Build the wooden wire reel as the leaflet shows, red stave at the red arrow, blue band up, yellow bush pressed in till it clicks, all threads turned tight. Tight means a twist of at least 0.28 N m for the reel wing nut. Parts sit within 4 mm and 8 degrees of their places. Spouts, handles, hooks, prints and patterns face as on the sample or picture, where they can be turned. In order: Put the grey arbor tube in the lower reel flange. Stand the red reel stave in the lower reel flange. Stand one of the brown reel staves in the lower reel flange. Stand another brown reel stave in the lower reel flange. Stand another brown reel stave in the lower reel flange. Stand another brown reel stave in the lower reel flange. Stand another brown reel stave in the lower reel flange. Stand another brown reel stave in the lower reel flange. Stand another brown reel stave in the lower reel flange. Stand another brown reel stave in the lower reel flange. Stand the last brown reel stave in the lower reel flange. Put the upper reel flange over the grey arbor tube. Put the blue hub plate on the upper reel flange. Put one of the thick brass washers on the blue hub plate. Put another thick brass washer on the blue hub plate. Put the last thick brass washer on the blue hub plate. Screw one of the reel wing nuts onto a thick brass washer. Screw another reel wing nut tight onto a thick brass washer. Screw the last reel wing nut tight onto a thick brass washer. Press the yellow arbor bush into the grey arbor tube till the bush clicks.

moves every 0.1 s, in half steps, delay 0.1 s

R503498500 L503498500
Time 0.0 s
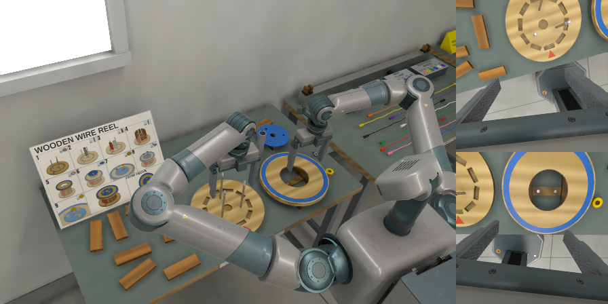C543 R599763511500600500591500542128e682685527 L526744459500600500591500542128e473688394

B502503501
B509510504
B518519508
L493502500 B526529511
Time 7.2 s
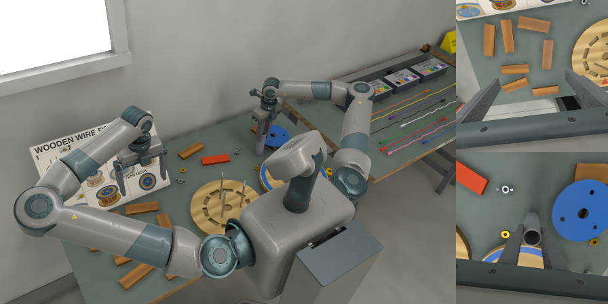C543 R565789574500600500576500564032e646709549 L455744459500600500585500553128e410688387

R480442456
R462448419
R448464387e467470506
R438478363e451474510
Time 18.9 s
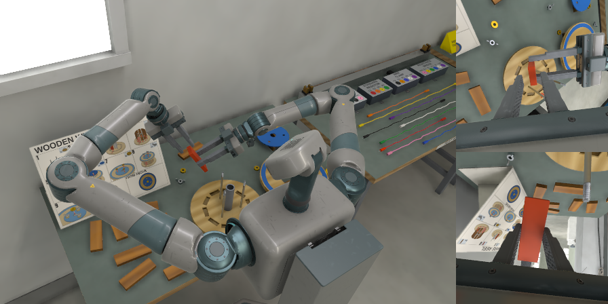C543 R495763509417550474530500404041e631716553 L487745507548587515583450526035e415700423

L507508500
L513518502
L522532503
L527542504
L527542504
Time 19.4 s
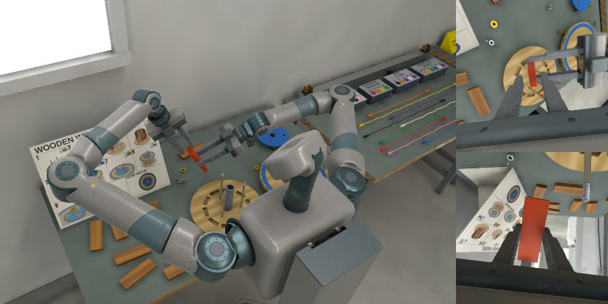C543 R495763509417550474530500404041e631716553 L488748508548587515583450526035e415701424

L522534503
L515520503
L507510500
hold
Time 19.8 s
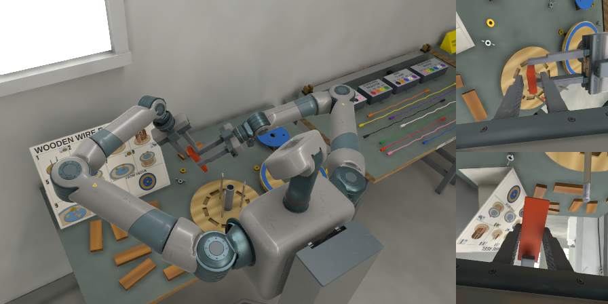C543 R495763509417550474530500404041e631716553 L492754509548587514583450526035e416704426

L502500497500500500465
hold
hold
L500498497
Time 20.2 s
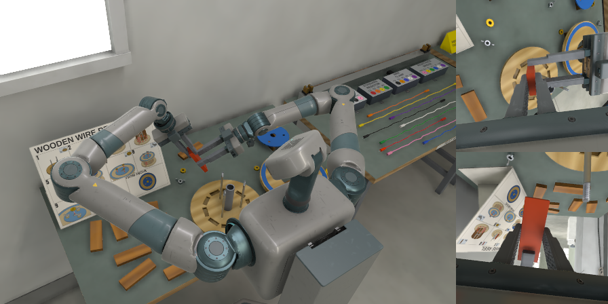C543 R495763509417550474530500404041e631717553 L492754509548587514583450526014e416704427

hold
hold
R501498498500500500517
hold
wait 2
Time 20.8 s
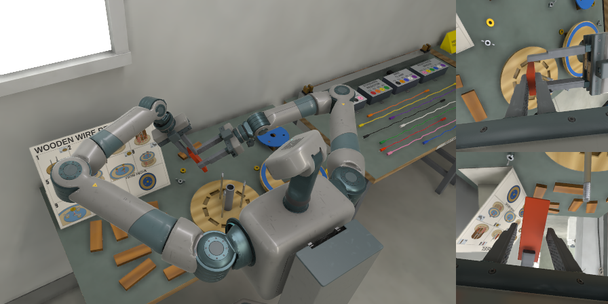C543 R495763510417550474530500404058e631716553 L492755508548587514583450526014e415704426

R507496497
R514490500e512484496
R530482514504498498500 L498490496
R543474536507498493500 L492480494
R535482569514494480500 L495458487502506504500
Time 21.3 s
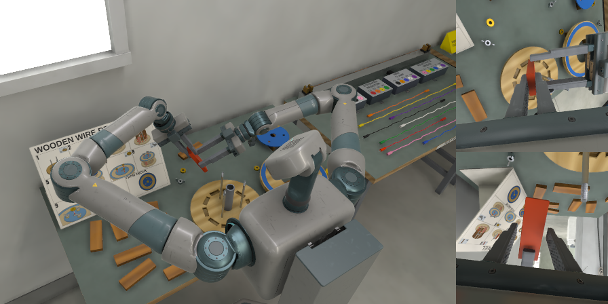C543 R497762510418550474530500405058e633714553 L492754509548587514583450526014e416704426

R507500603524488466500 L505436472506518512500e510458500
R481526627531480453500 L536422452510538520500e522436513
R466546638535476444500 L574422435515558530500
R463562638535474441500 L606432421518574537500
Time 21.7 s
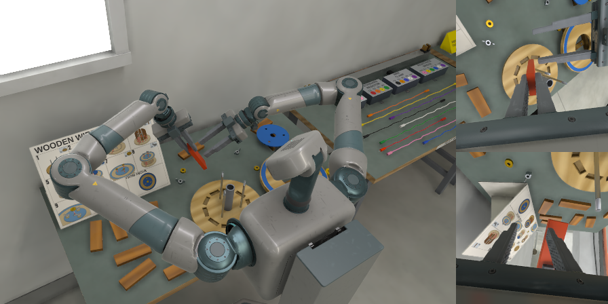C543 R499761525427565477535506406058e632705552 L493746505544589513587454518014e417698426

R467578636536474439500 L629444412517584542500
R470592631536474439504 L637464408514590542500e591414587
R472606625534472438500 L640484406513592541500e606420595
R476614620533472440500 L639510408509592539500e619434602
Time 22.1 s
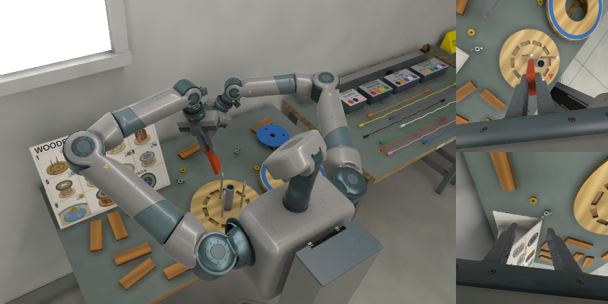C543 R493773547455588482551509414062e608702553 L511737493528596506593475474014e427684436

R477620616530472440500 L633538410506590536500e630452610
R480618601528476446500 L617572421502580531500
R486614578523480457500 L595608435501564526500
R491600550518488471500 L567638454500544517500
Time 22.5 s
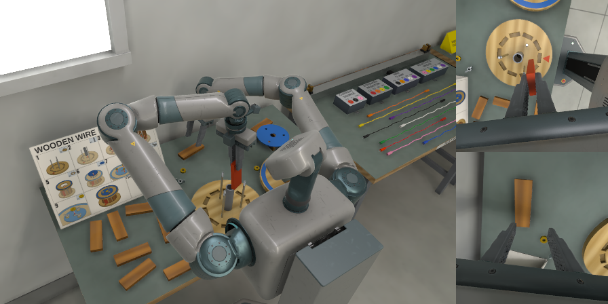C543 R489791566487599492566503425062e578708548 L532741479508600501572495431014e447674453

R496578527 L540658472500526510500
R500552510507498493500 L519660484
R500526503 L507652490
L502626494
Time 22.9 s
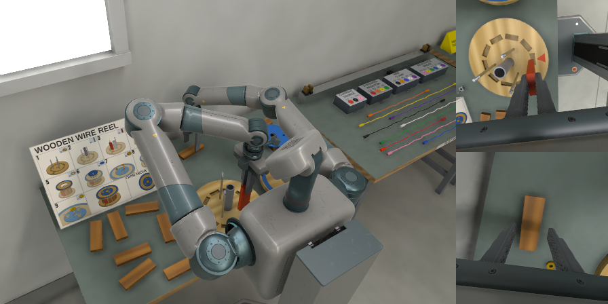C543 R488805573500600499570500429062e565716543 L541765474499600500558500418014e459683467

L501592496
L500556497
L501528498
L501510498500500500500
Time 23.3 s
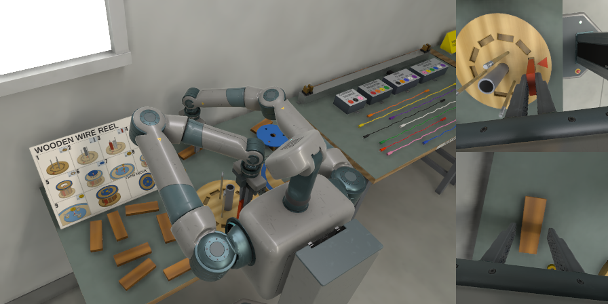C543 R487806573500600500570500429062e565717543 L541782474500600500557500418014e460695473

hold
hold
hold
R500514497 L500500497
R498530499 L500504497
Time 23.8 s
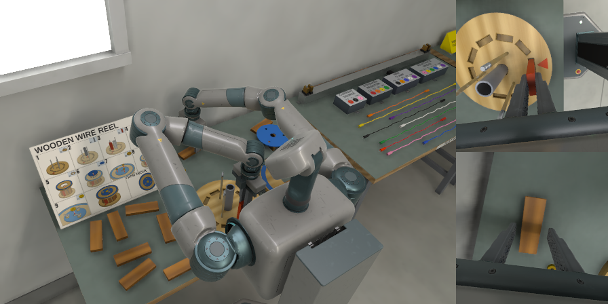C543 R488806573500600500570500429062e565717543 L541784474500600500557500418014e460696473

R498542499 L500508497
R498542499 L501510498e496506499
R501530498 L502512497e497506500
R501514496500500500467 L502512497
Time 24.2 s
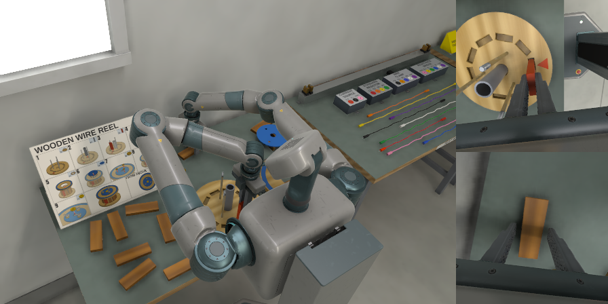C543 R487812573500600500570500429062e564721543 L541785474500600500557500418014e460697473

L501512496
L500512497
hold
hold
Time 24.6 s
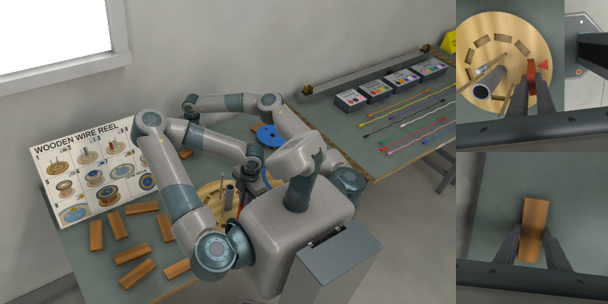C543 R487814573500600500570500429041e564722543 L541787473500600500557500418014e460697474

hold
L501500498
hold
hold
R501486498 L500500497501500498510
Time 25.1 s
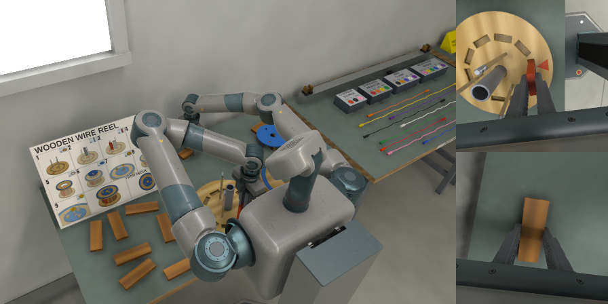C543 R487814573500600500570500429041e564722543 L541788474500600500557500418014e460698474

R502470494499500502500 L500498497501500498508
R503446475494500508500 L500486497
R504428446487498515500e548456522 L501468498
R505424403473498527500e586462534 L498434499500502500500
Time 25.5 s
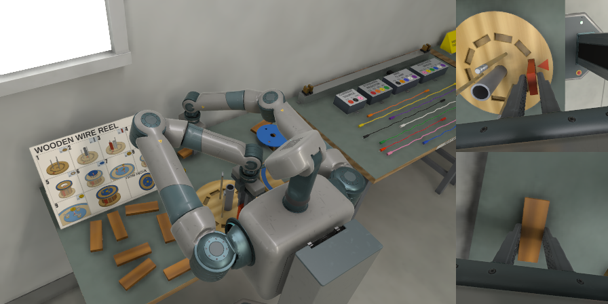C543 R487809571498600498570500429041e565720544 L541787474501600500557500418022e460698473

R506428364462498537500e610476539 L492406501503508500500
R507432338453498545500 L465388512510526497500
R508432327449496547500 L431386525517550493500
R509432325448496549500 L394408535527572490500
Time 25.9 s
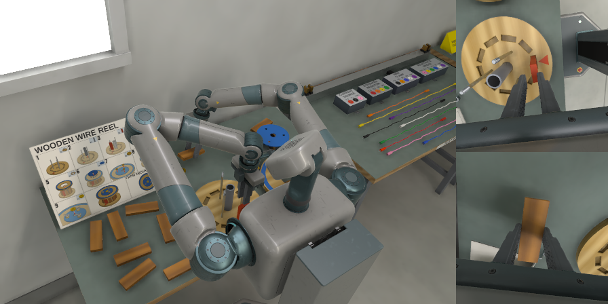C543 R488799551479596480571500429041e581714550 L539773475501600503551502414022e457690469

R508434327449496547500 L372436542533588489513e329558368
R507436335450498546500 L363458545539592491500e333614366
R508436344451498544500 L365470544539592493500e350628362
R509440359457498540500 L369472542541588497500e373614354
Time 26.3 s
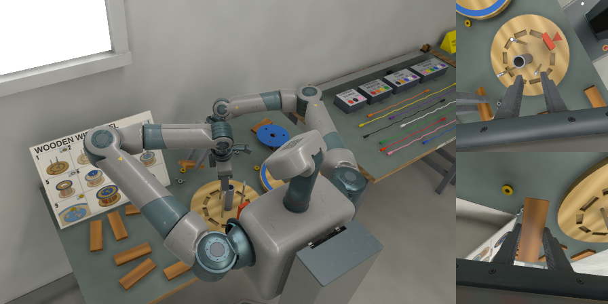C543 R490789524457579455572500431041e601721554 L519762482513598517508517402035e433695450

R510446375462498537500 L375474541542584500500
R512452390467498533500 L378474541543582501500
R508462413474498526500 L385482538543578501500
R506472436481498520500 L391492536542572503500
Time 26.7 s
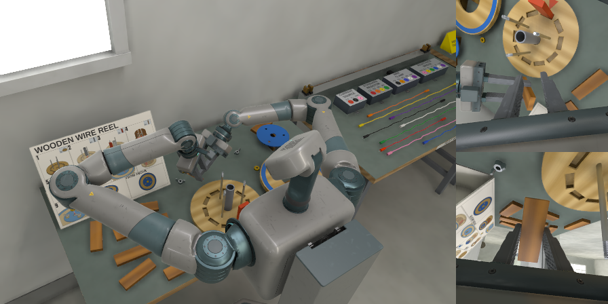C543 R491780505444558441573500431041e612731555 L499758488525592530464538415035e414711426

R504482463 L420508526532552503500
L452520515520532502500
L483520507
hold
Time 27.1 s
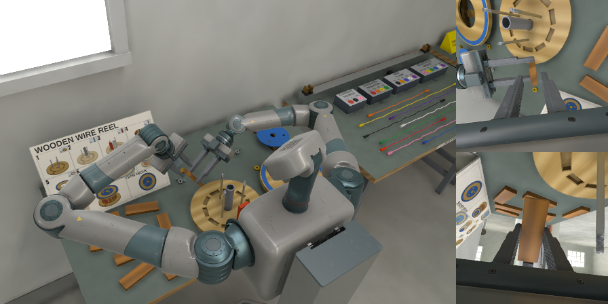C543 R492778499441550437573500432041e616737554 L486759492534587536442550435035e408722409

hold
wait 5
L503498500
hold
hold
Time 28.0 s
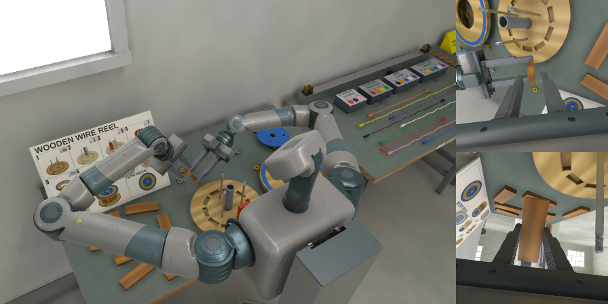C543 R492778499441550437573500432041e616737554 L486760493534587537441550436035e407723408

L506506502
L511516508500500503500
L518532513
L520542517
R503498500 L520542517
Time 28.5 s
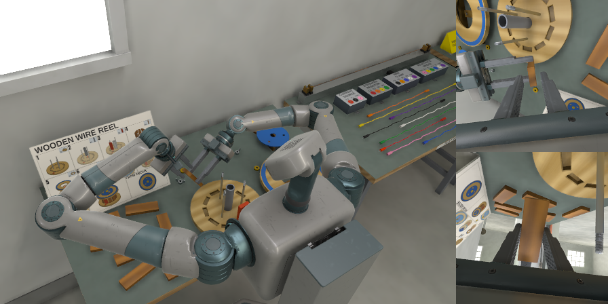C543 R492778499441550437573500432041e616737554 L487762494533587537441550436035e408724410

L518536513
L511522508
hold
L503502500
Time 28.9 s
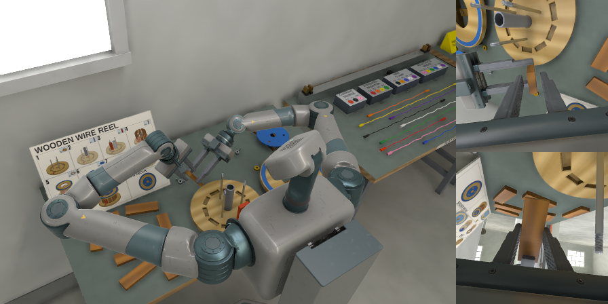C543 R492778499441550437573500432041e616737554 L490769497533587537441549437035e409728413

L501500498500500500465
L501498498
hold
hold
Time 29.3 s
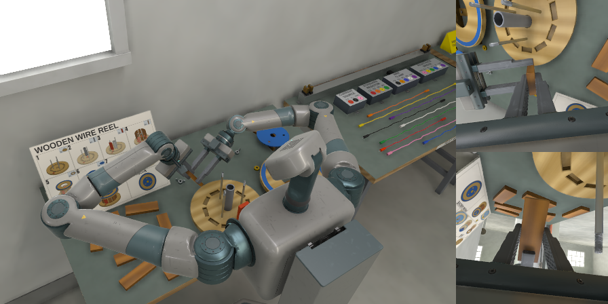C543 R492778499441550437573500432041e616737554 L490769497533587537441550437014e409728413

hold
hold
R501498498500500500517
hold
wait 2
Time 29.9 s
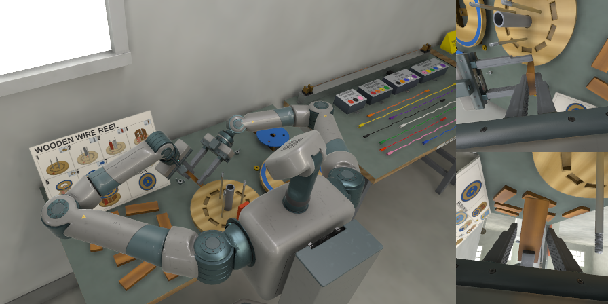C543 R492778499441550437573500432058e616737554 L490769497533587537441549436014e409728413

R506496502e504494501 L501492496
R513490509 L496482492
R525476527 L492464477497498500500
R537462548 L492444455494494501500
R516462560503502495500 L508432427488484504500e498438486
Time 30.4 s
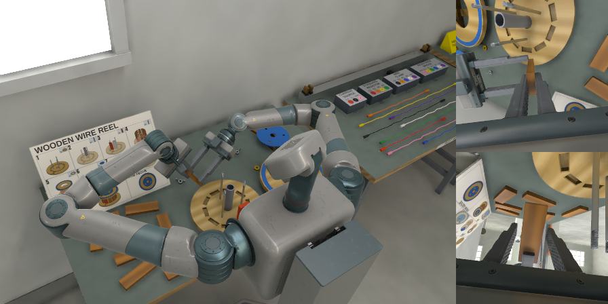C543 R494776501441550437573500432058e617736554 L489766495533587536441549436014e409727413

R466480562506506487500 L533432396475472507500e504414505
R415508537511514474500 L563450378466458510500e522396545
R381538501519522460500 L586476375458448514500
R371558464527530448500 L605508393456442518500
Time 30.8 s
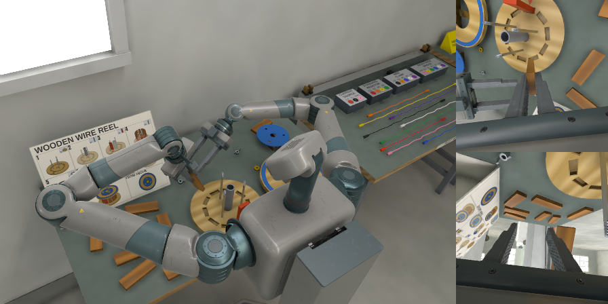C543 R488774510443557441570496429058e614731555 L495756480525592530451538421014e409715412

R371566443532536444500e279348456 L622540422454440519500
R376568436535538444504e266346425 L628568454459440520500
R380568437535540447500e263374398 L626586482464446519500
R385566438537540448500e270420378 L610594500473454517500
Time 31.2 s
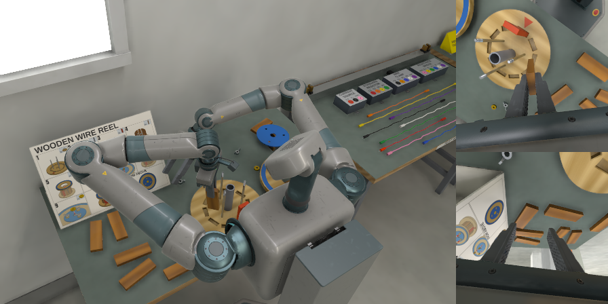C543 R468784501455580461554489417062e582710550 L514763468508599512478513403014e423699438

R386564436538542451500e281482369 L586596507481466513500
R392566438537540455500e303530367 L560590506487476508500
R411572446531534463500 L535574503
R434574458523524475500 L517552500
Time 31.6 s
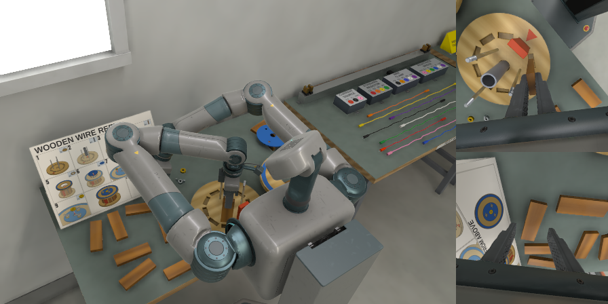C543 R450795492474595486533495406062e548702530 L527778469499600500496500400014e443702463

R463564476515514486500
R485548487
R498526496
L504500501
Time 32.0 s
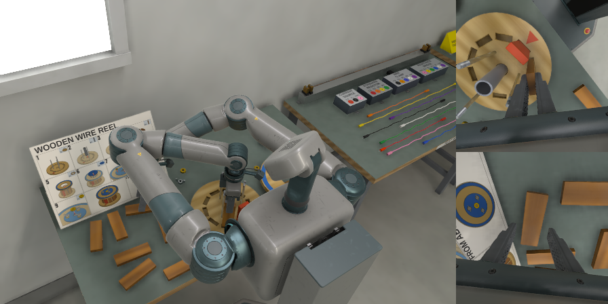C543 R443805488482598495525500403062e532709517 L528783469500600500498500400014e445707466

hold
hold
hold
R503514500 L501500498
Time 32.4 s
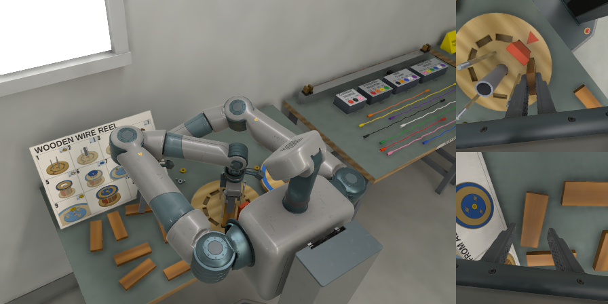C543 R443806488482598496525500403062e532710516 L528783469500600500497500400014e445707466

R503530500 L501504498500498500500
R503542500 L500508500
R503542500 L502512501
R501530498 L503512500
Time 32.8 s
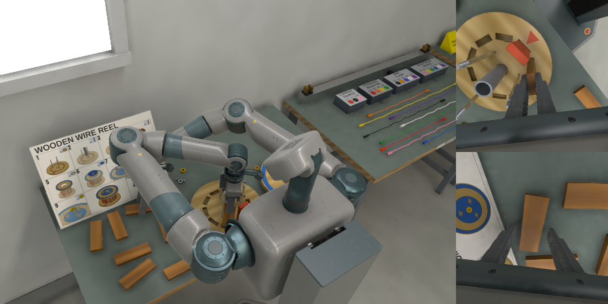C543 R443811488482598495525500403062e531713516 L528784469500600500498500400014e445707465

R501516498499502502467 L503512500
L504512498
R503498500 L503512500
R503498500500500500500 L503508500
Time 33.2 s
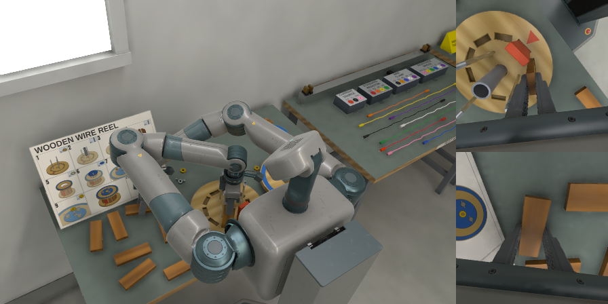C543 R443814488481598495524500403041e531715516 L528787470500600500498500400014e445709466

hold
R503498500
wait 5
R504496501
hold
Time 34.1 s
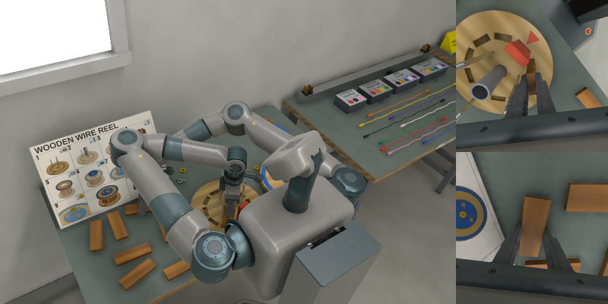C543 R443814488482598495524500403041e531716516 L528788470500600500498500400014e445710466

hold
R503498500
hold
hold
L503500500500500500510
L503500500500500500508
R501496498
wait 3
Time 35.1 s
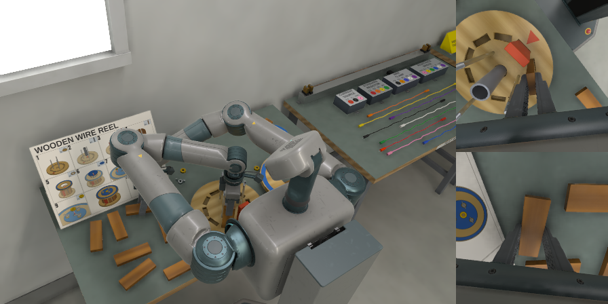C543 R443814488482598495524500403041e531715516 L528788470500600500498500400014e445710466

hold
L502498497
L502492497
L504480498
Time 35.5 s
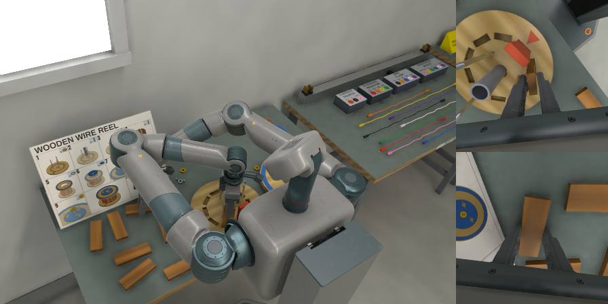C543 R443813488482598495524500403041e531715516 L528788470500600500498500400022e445710466

L503458500
L500430500503504500500
L486402502506514495500
L463382503516532487500
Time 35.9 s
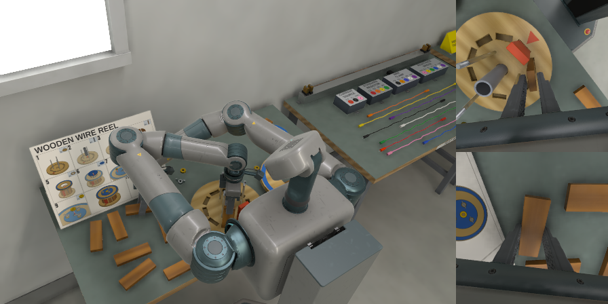C543 R443813488482598495524500403041e531715516 L528783470500600500498500400022e444706465

R503492500 L440370504525550479500
R501482498 L423368504531564473500
R508460496498498503500 L409372504535572471500
R519436494496496509500 L399382504540576472500
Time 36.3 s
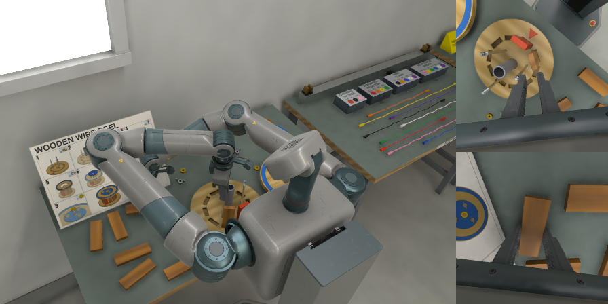C543 R443813488481598495524500403041e531715516 L520763470511599510476512404022e430699448

R541418490491492520500 L389400504544574472513
R569410485484488533500 L382422504547572475500
R594406478479484544500 L380446503547566479500e427598299
R610402473473482552500 L387476503544558482500
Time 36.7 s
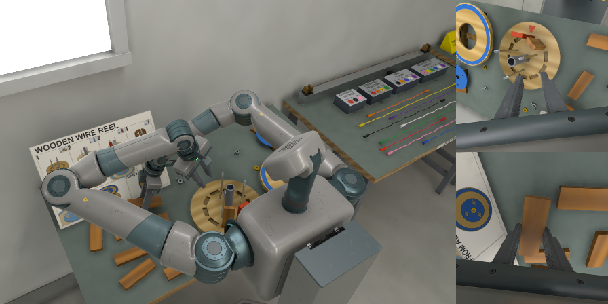C543 R448802487473596491528499404041e540707524 L503746471533592523445539426035e411709417

R621398468472480556500 L406500502536544487500
R625396466471478558500 L438520500523528492500
R626394464473478559500 L468526500512514496500
R626394464473478562500
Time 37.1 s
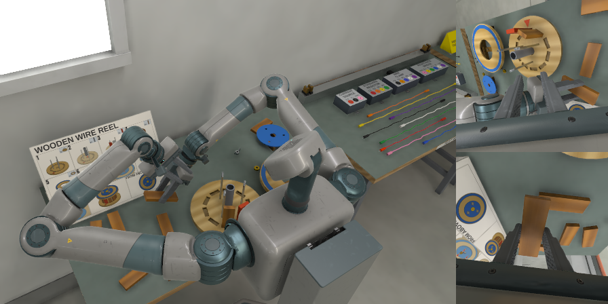C543 R465787483448582475538496408041e568702543 L486744471548582531432557454035e405723391

R624398468474480560500e703576556 L499510502
R613406472478484555500e681574535
R595420477482486546500e649560518
R568440480486490534500e607544508
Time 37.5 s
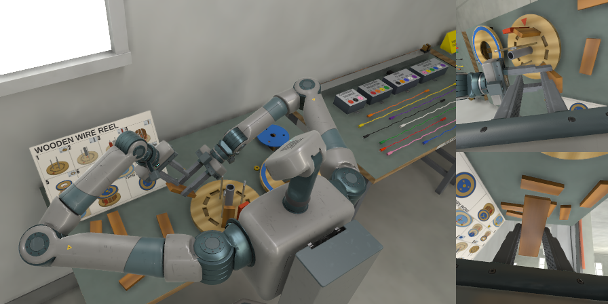C543 R484770479429557459549498413041e600712554 L485747471549581531431558456035e405725388

R545462485491492523500
R524480490
hold
hold
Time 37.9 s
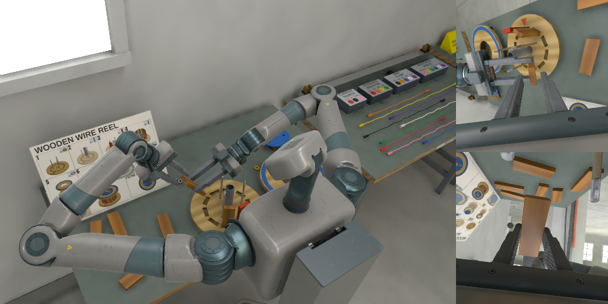C543 R493763477423542452553500415041e615719555 L485747471549581531431558456035e405725388

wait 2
R503498500
L506500499
L512508504
L519518508
